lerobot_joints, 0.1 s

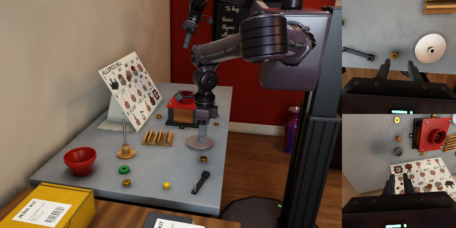R joints 144 66 -123 109 -81 24 134, 478 -299 302, 24 20 -95, -1 98 20, 20. L joints 123 68 -134 136 -72 -1 -28, 327 261 92, 0 -1 -100, -3 -100 1, 44. Torso joints 704. Base. Camera 252 1127 553, 19 -90 -40, -98 -21 -1
{"right_j1.pos": 143.9, "right_j2.pos": 66.3, "right_j3.pos": -123.0, "right_j4.pos": 109.3, "right_j5.pos": -81.0, "right_j6.pos": 24.1, "right_j7.pos": 133.6, "right_grip.pos": 18, "left_j1.pos": 123.1, "left_j2.pos": 67.7, "left_j3.pos": -133.9, "left_j4.pos": 135.7, "left_j5.pos": -72.2, "left_j6.pos": -0.6, "left_j7.pos": -28.3, "left_grip.pos": 40, "t1.pos": 704.2, "forward.pos": 0.0, "left.pos": 0.0, "turn_left.pos": 0.0}

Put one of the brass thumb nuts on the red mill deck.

{"right_j1.pos": 143.8, "right_j2.pos": 66.3, "right_j3.pos": -123.1, "right_j4.pos": 109.2, "right_j5.pos": -81.0, "right_j6.pos": 24.1, "right_j7.pos": 133.6, "right_grip.pos": 18, "left_j1.pos": 118.2, "left_j2.pos": 72.5, "left_j3.pos": -132.6, "left_j4.pos": 134.5, "left_j5.pos": -73.1, "left_j6.pos": -4.9, "left_j7.pos": -33.2, "left_grip.pos": 40, "t1.pos": 704.1, "forward.pos": -0.1, "left.pos": 0.0, "turn_left.pos": 0.0}
